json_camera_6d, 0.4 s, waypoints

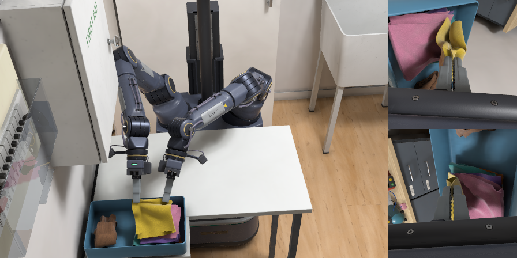R -179 218 1525, 0 100 -9, 2 9 100, 3. L -87 216 1523, -22 97 -10, 7 -9 -99, 2. Base. Camera 2169, -5 -75 -66
{"right": {"position": [-0.179, 0.218, 1.525], "rotation": [-1.000, 0.004, 0.022, 0.022, 0.091, 0.996], "gripper": 0.003}, "left": {"position": [-0.087, 0.216, 1.523], "rotation": [0.974, 0.223, 0.045, 0.066, -0.089, -0.994], "gripper": 0.002}, "base": [0.000, 0.000, 0.000]}

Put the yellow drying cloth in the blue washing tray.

{"right": {"position": [-0.173, 0.225, 1.554], "rotation": [-1.000, 0.005, 0.023, 0.023, -0.072, 0.997], "gripper": 0.000}, "left": {"position": [-0.081, 0.222, 1.551], "rotation": [0.979, 0.196, 0.057, 0.044, 0.071, -0.996], "gripper": 0.000}, "base": [0.000, 0.000, 0.000]}
